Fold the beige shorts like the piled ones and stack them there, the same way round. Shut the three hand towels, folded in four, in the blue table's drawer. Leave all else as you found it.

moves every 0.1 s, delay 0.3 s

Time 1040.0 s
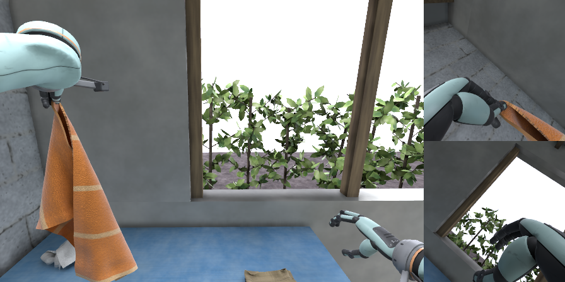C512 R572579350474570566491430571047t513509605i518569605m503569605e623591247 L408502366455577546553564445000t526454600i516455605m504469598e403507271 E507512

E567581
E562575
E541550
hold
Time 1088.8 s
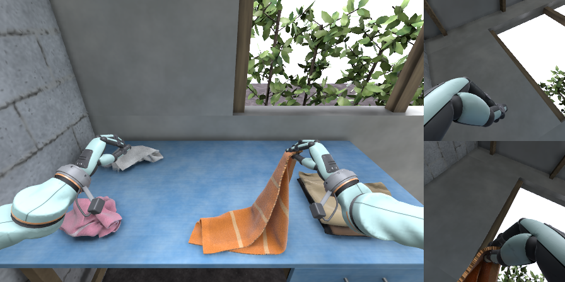C530 R549570357459543580501412547000t513538605i519543606m503541605e623558264 L444567358543542580500588453000t524457602i515461602m504458605e371571262 E500524

Lt495507502
hold
Li498497501
Li498496501
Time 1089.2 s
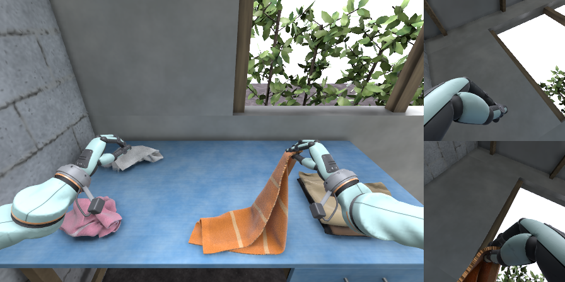C530 R549570357459543580501412547000t513538605i519543606m503541605e623559264 L444567358543542580500588453000t523457602i515459602m504458605e371571262 E500524

Li497496501
Lt496508502
hold
Li497496501
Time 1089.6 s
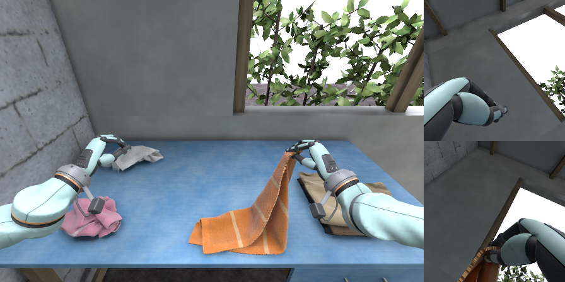C530 R549570357459543580501412547000t513538605i519543606m503541605e623558264 L444567358543542580500588453000t523457602i515459602m504458605e371571262 E500524

Li497495502
hold
hold
hold
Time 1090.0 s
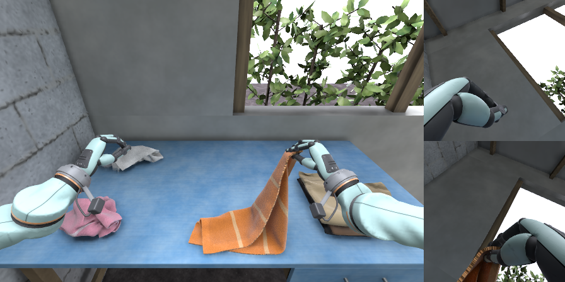C530 R549570357459543580501412547000t513538605i519543606m503541605e623558264 L444567358543542580500588453000t523459602i515459602m504458605e371571262 E500524

hold
Lt501487494i498508496m501505497
Lt503472483i496518489m501511494
Lt505466475i495522485m501513492
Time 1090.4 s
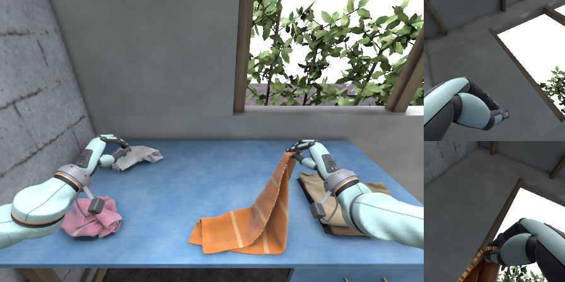C530 R549570357459543580501412547000t513538605i519543606m503541605e623558264 L444567358543542580500588453000t520465604i514455604m504457605e371571262 E500524

Lt501476483i495517489m501508495
Lt495487492i492511493m500499500
Lt492496499i492498501m499494504
Lt491502502i492494503m499492505
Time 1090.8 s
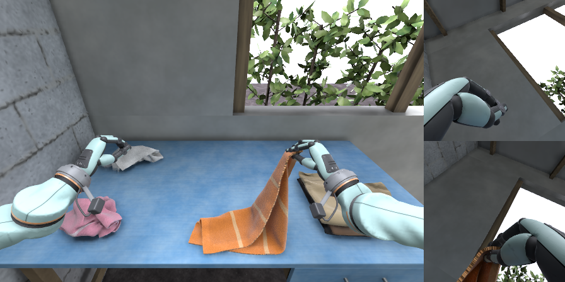C530 R549570357459543580501412547000t513538605i519543606m503541605e623558264 L444567358543542580500588453000t529454598i520463600m504468599e371571262 E500524

R500495498 L500495498t491509504i492491504m500492505e502505499
R500488498e499493499 L500488498t494511504e505512497
R500481497e498487498 L500482498e509513496
R500476497e498482498 L500477497i497497501e511508496
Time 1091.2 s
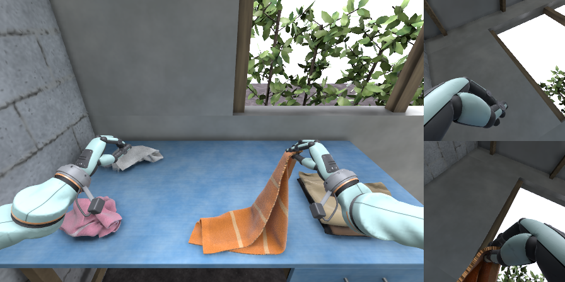C530 R549570357459543580501412547000t513538605i519543606m503541605e623558264 L444567358543542580500588453000t524455599i515460602m504462602e371571262 E500524

R500472498e497479498 L500472497501500500500t498501501i497500500e510500497
R500474499i495470481e497480499 L500474499t497507502i498496501e510496498
R500476499e497480499 L500477500t497504502i498498501e509493499
R500479499e497481499 L500479500t496502501e508492499
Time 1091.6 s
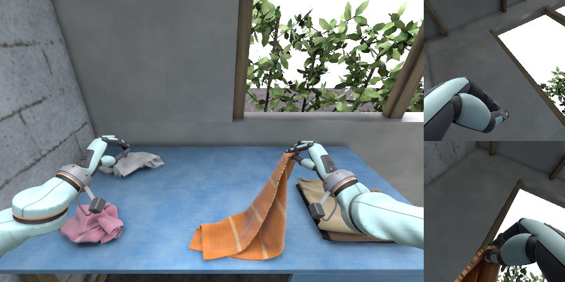C528 R549569360459543581500412547000t513538605i519543606m503541605e622558266 L444566361544542580500588453000t520465602i514455605m504458605e375581264 E500524

R500480499e498482499 L500480499m500501500e508491499
R500480499e497483499 L500480499t497498500e508490498
R500480499e497482499 L500481499t498498500e508490498
R500480499e497481500 L500480499t498498501e508489499
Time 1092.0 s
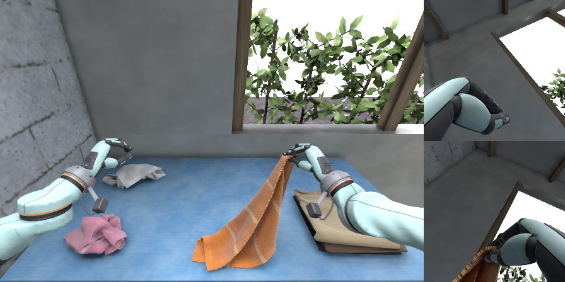C526 R549569364459543580501412547000t513538605i519543606m503541605e622559269 L444566366543542580500589454001t517469604i513454606m504457605e378588267 E500524

R500480499e498481500 L500480499499500500500t499497500e508490499
R500482499e498482500 L500482499t499496499i498500499m500502499e509492499
R500487500e498486500 L500486499t502482491i498509494m500507496e510495498
R500493500e498493500 L500493500t504469481i496519488m501512493e510500498
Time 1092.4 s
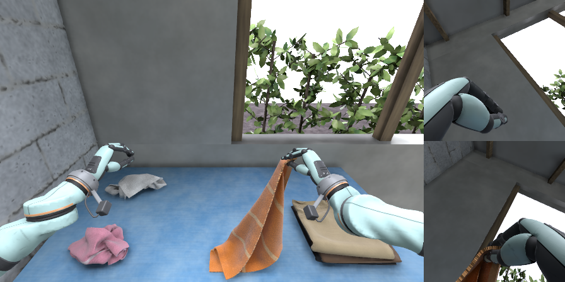C525 R549571368459542580500412547000t513538605i519543606m503541605e621561272 L444567369543542580500589454000t514467605i513454606m504457605e381593269 E500524

Lt504470481i496519488m501512493e507503499
Lt502481489i497518491m501505498
Lt501496498i490504498m500498502
Lt500512507i494491505m500494504
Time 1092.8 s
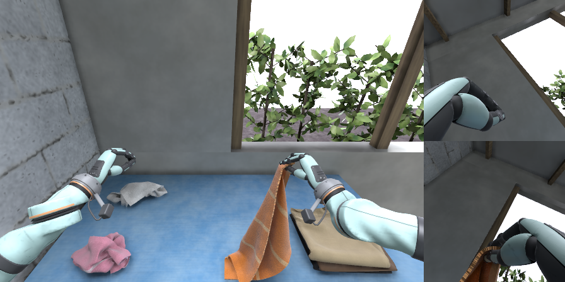C524 R549574370459543580500412547000t513538605i519543606m503541605e620565273 L444570371543542579500588453000t515458601i519454605m504465601e385599270 E500524

R500497498 Lt498519509i494488504m499492504
Lt500519509
R499496498 L500500497t502519510i498491501m498489505
R496495499501501499500 L502504496498499498500t501522511i498489502m497486505
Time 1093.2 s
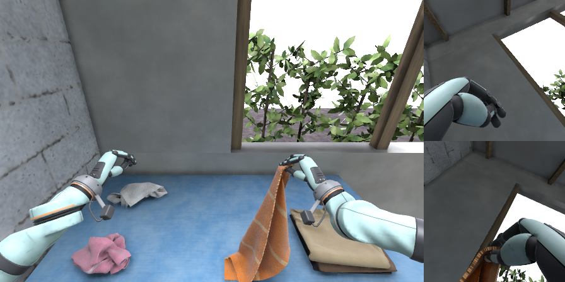C524 R549574370459543580500412547000t513538605i519543606m503541605e620564273 L444570371543543579500588453000t511446595i516461602m504469599e385599270 E500524

R493493499501502499500 L504509495496497495500t501526511i498485502m496484504
R489490499502503499500 L505514494494495493500t501530511i498482502m496482504
R487488500502503499500 L506518493493494492500t501529511i499485501
R487489500502503499500 L507519492493494492500t500534511i499481502m496481506
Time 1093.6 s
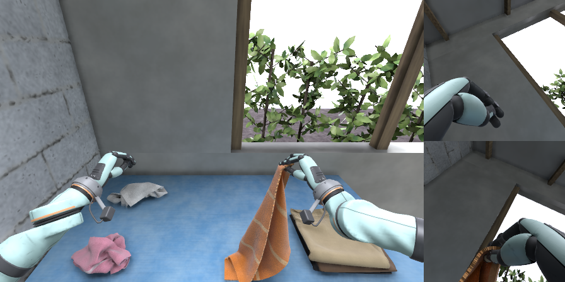C524 R548573370460542581500411546000t513538605i519543606m503541605e619564274 L445572370543543579502587451000t509445596i516459601m504467599e387603269 E500524

R487489499502503499500 L507518492493494492500t500531511i499487502m496483506
R487488499503503499500 L508518492493494492500t499537509i500482503m496479505
R487489499503503499500 L508519492492494493500t499531509i500485504m496484505
R487489499502504499500 L508518492492494493500t498536509i500479505m496481505
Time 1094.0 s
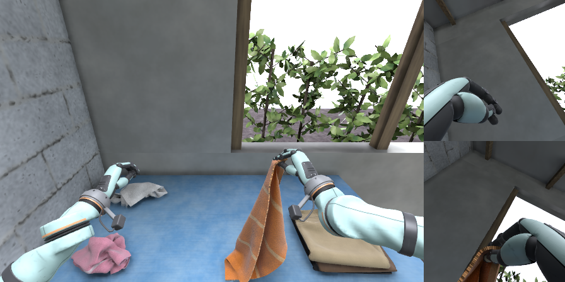C524 R543569370464541584502410544000t513538605i519543606m503541605e616563279 L447581368542547578517580443000t509446597i516454599m503462597e396613265 E500524

R487489500502504499500 L508518492493494492500t498532509i501486505m497488505
R487490500502503499500 L508519492493494492500t497535508i501480504m496483505
R487490499502503499500 L508518493493494492500i501485504m498488504e523513492
R488490499503503499500 L508518492493494492500t496531504i500486502m498485504
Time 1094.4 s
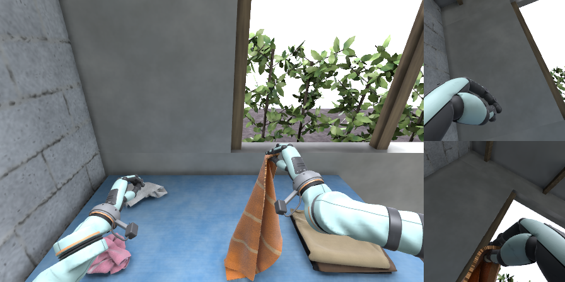C524 R538565371469538587503409541000t513538605i519543606m503541605e612564284 L451590364541551576531570436000t511449598i517452600m502456597e407622261 E500524

R488490499503503499500 L508518492493495492500t500511501i500499502m500495503
R488491499502503499500 L508518492493495492500t501509500i500496501m500492503
R488491499502503499500 L509518492493495493500t503503500i500499501m501496502e522508491
R488490500502503499500 L509519492493495494500t503507500i500494500m501491501e514505493
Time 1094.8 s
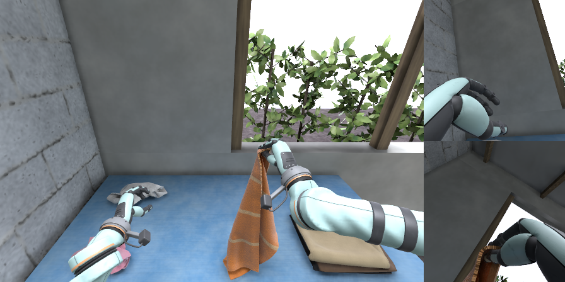C524 R532561371474535590504407537000t513538605i519543606m503541605e608564288 L454599361540554574545558433032t507483605i518435605m499441602e418628256 E500524

R488490500502503499500 L509518493494495494500t502501500i500499500m502497501e508503495
R488491499502503499500 L509518493494495493500t502506499i500495499m502494500e506503496
R489491499502503499500 L509519492494495493500t501503499i500498499m502497500e506502496
R489491500502503499500 L509519492494495493500t501508499i500493500m502492500e506502496
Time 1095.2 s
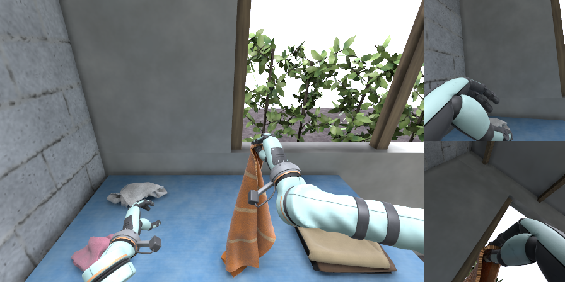C524 R527558372478533592504406535000t513538605i519543606m503541605e603564293 L458608358541558571556545431044t510489605i518431606m500433604e425630252 E500524

R488491499502502499500 L510518492494495493500t501504500i500496500m501495500e505501497
R489492499502502499500 L510518492493495493500t501507500i500494500m501493500e505501498
R489491499502503499500 L510518492493495494500t501503500i500497500m500497500e505501499
R489491500502503499500 L510518492494496494500t501505500i500496500m501495500e504501499
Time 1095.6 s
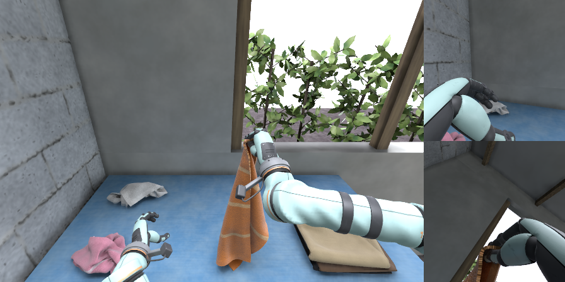C524 R523554373483531594504405532000t513538605i519543606m503541605e598564297 L463617355542559569566533432054t511494604i518427605m502428605e427631250 E500524

R489492500502503499500 L510518493494496493500i500497500e504501499
R489492499502503499500 L510518493493495493500t501504500i500496500m501496500e505500500
R490492499502503500500 L511518492493495493500t500504500m500496500e504500501
R490493499502502500500 L511518492494495493500i500497500e504500501
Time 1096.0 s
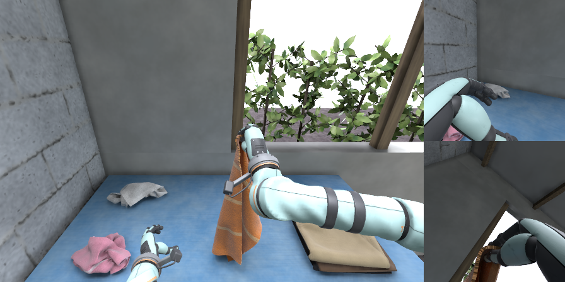C524 R518551373487528595504404529000t513538605i519543606m503541605e592563300 L467626352543562566573519435065t512499605i518422605m503422605e429632249 E500524

R491493499502502499500 L510516493495496494500t500503500i499497500m500497500e503500501
R493494499501502499500 L507511494496497496500e502500502
R496496499 L504506496497498498500e501500502
hold
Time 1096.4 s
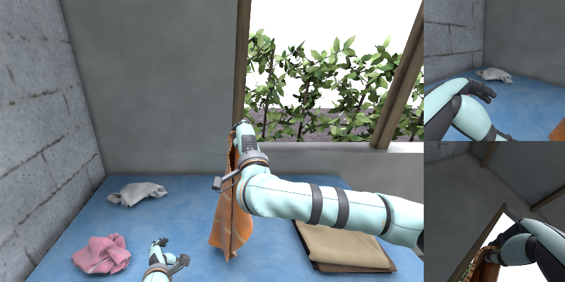C524 R514549374491526596505404526000t513538605i519543606m503541605e587563303 L472635349544563563580505440073t512504604i518418605m504418605e431632249 E500524

R500498498
hold
hold
hold
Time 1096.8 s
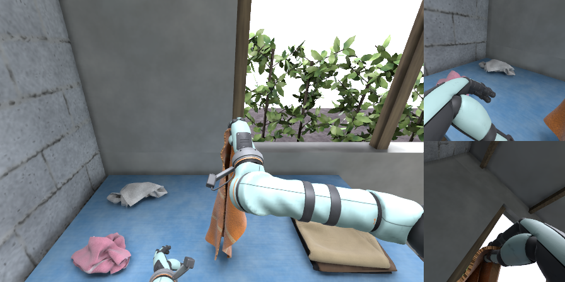C524 R512548374492525596505403526000t513538605i519543606m503541605e586563303 L474638348545564562581500441076t513505604i517416605m504417605e431632249 E500524

hold
L499498500
hold
hold
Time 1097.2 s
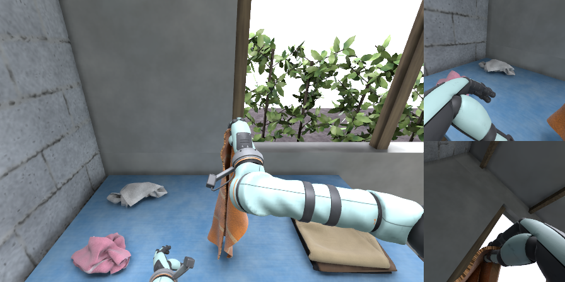C524 R512548374492525596505403526000t513538605i519543606m503541605e586563303 L474638348545564562581500441076t513505604i517416605m504417605e431632249 E500524

hold
hold
hold
hold
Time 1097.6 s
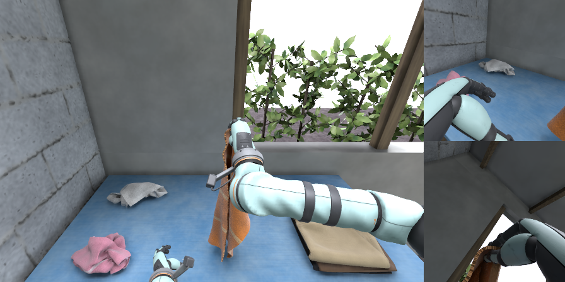C524 R512548374492525596505403526000t513538605i519543606m503541605e586563303 L474637348545564562581500441076t513505604i517416605m504417605e431632249 E500524

hold
hold
hold
hold
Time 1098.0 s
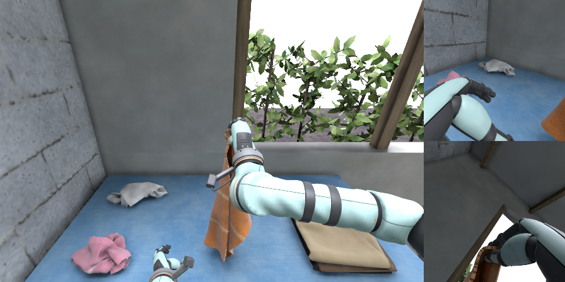C524 R512548374492525596505403526000t513538605i519543606m503541605e586563303 L474637348545564562581500441076t513505604i517416605m504417605e431632249 E500524

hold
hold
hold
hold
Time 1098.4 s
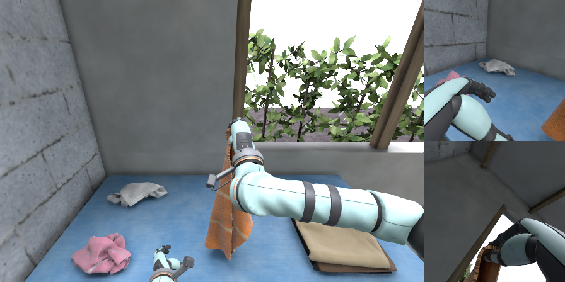C524 R512548374492525596505403526000t513538605i519543606m503541605e586563303 L474637348545564562581500441076t513505604i517416605m504417605e431632249 E500524

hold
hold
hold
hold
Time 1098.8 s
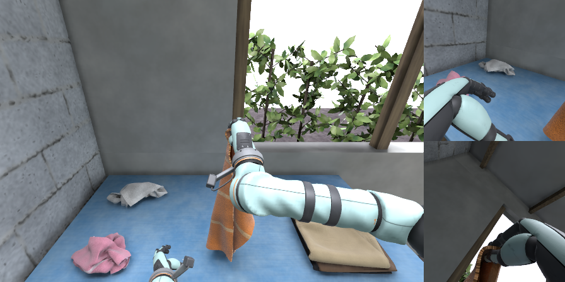C524 R512548374492525596505403526000t513538605i519543606m503541605e586563303 L474637348545564562581500441076t513505604i517416605m504417605e431632249 E500524

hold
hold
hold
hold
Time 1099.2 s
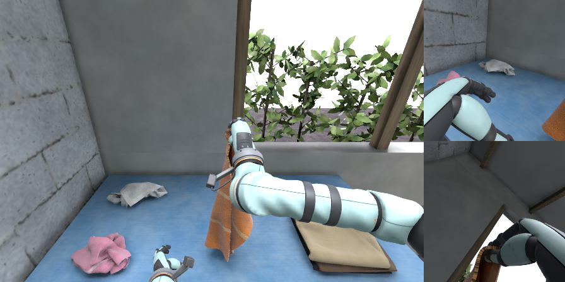C524 R512548374492525596505403526000t513538605i519543606m503541605e586563303 L474637348545564562581500441076t513505604i517416605m504417605e431632249 E500524

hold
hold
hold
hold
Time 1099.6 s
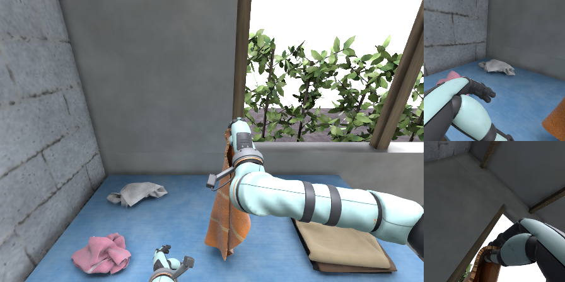C524 R512548374492525596505403526000t513538605i519543606m503541605e586563303 L474637348545564562581500441076t513505604i517416605m504417605e431632249 E500524

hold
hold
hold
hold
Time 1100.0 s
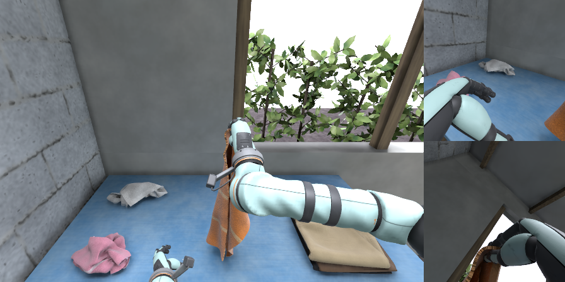C524 R512548374492525596505403526000t513538605i519543606m503541605e586563303 L474637348545564562581500441076t513505604i517416605m504417605e431632249 E500524

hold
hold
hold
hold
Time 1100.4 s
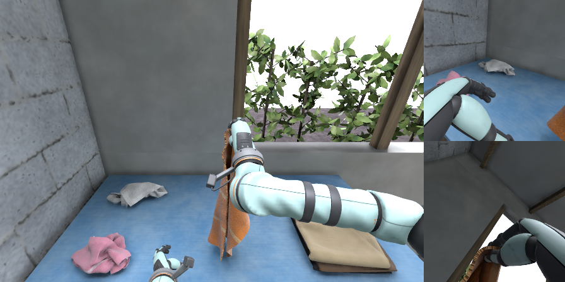C524 R512548374492525596505403526000t513538605i519543606m503541605e586563303 L474637348545564562581500441076t513505604i517416605m504417605e431632249 E500524

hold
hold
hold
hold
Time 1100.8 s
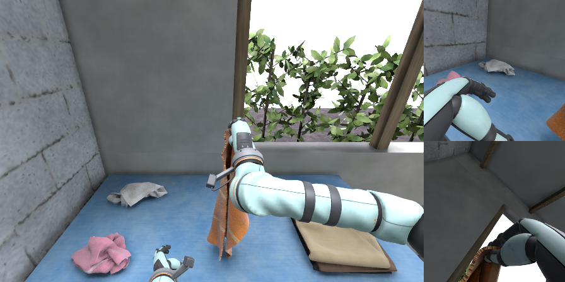C524 R512548374492525596505403526000t513538605i519543606m503541605e586563303 L474637348545564562581500441076t513505604i517416605m504417605e431632249 E500524

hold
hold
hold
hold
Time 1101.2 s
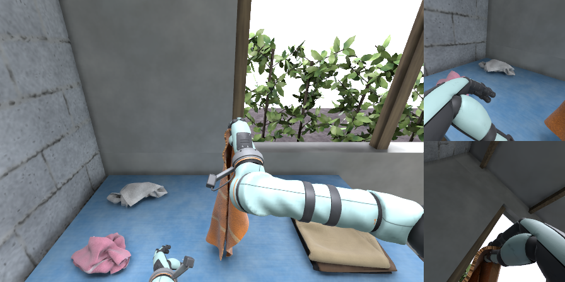C524 R512548374492525596505403526000t513538605i519543606m503541605e586563303 L474637348545564562581500441076t513505604i517416605m504417605e431632249 E500524

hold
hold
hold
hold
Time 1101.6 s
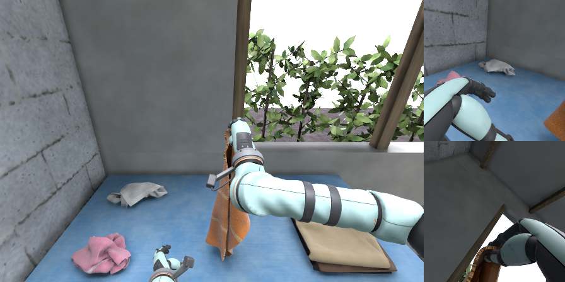C524 R512548374492525596505403526000t513538605i519543606m503541605e586563303 L474637348545564562581500441076t513505604i517416605m504417605e431632249 E500524

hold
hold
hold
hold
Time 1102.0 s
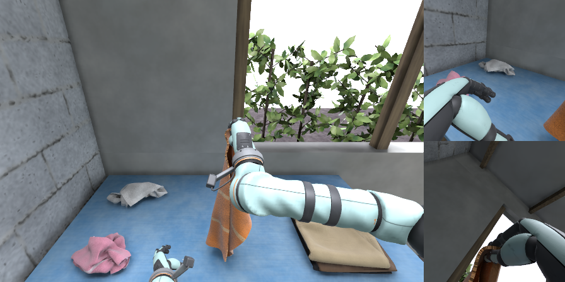C524 R512548374492525596505403526000t513538605i519543606m503541605e586563303 L474637348545564562581500441076t513505604i517416605m504417605e431632249 E500524

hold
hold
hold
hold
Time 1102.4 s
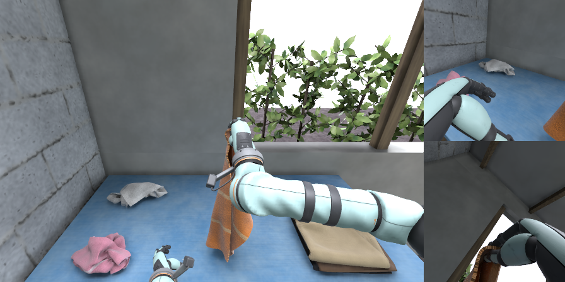C524 R512548374492525596505403526000t513538605i519543606m503541605e586563303 L474637348545564562581500441076t513505604i517416605m504417605e431632249 E500524

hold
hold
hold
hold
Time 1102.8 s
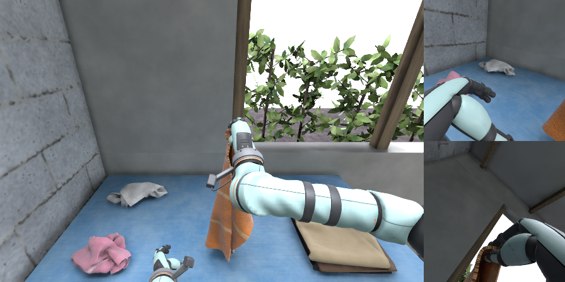C524 R512548374492525596505403526000t513538605i519543606m503541605e586563303 L474637348545564562581500441076t513505604i517416605m504417605e431632249 E500524

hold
L505501499500499499500e501499503
L510503499499498499500e504499506
L516505499498498498500e509498508
L521507500498497497500e515499507
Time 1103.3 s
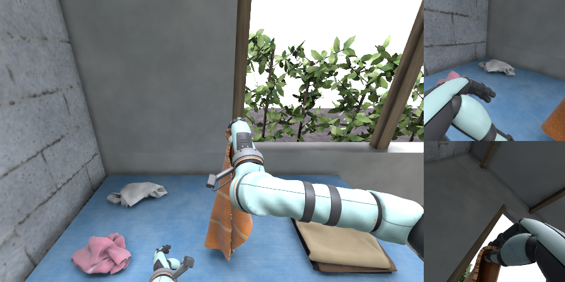C524 R512548374492525596505403526000t513538605i519543606m503541605e586563303 L475638348545564562581500442076t513505604i517416605m504417605e431632250 E500524

L522508500498496497500e520499506
L522508500498496497500
L521508501497496497500
L521509501497496497500e517496510
